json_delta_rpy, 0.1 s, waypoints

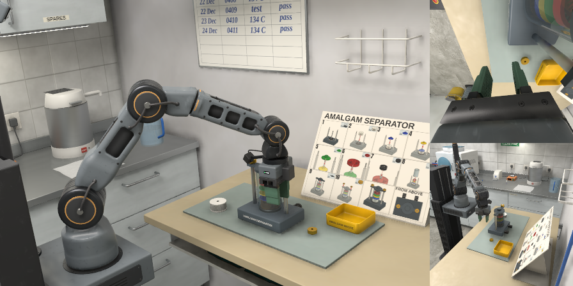R 485 -295 141, 1 -1 -100, 98 19 1, 40. Base. Camera -456 -1121 690, 63 72 -29, 73 -68 -9

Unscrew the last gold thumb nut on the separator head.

{"arm": {"position": {"x": -1.4, "y": 18.8, "z": 21.1}, "rotation": {"roll": 0.4, "pitch": 0.0, "yaw": -14.9}}, "base": {"forward": 0.2, "left": 0.0, "turn_left": 0.0}}
